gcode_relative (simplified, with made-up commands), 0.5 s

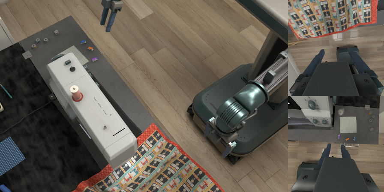R 656 -437 211, 41 -1 -91, -4 -100 0, 34. L 623 213 190, 0 0 -100, 0 -100 0, 80. Camera 1016 380 1190, -27 -40 -88, -82 58 -2

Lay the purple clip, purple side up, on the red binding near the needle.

T1 G91 G1 X45.9 Y-24.0 Z20.6 A-0.1 B-10.0 C-1.1 S34.1
T2 G91 G1 X-70.2 Y18.1 Z-0.5
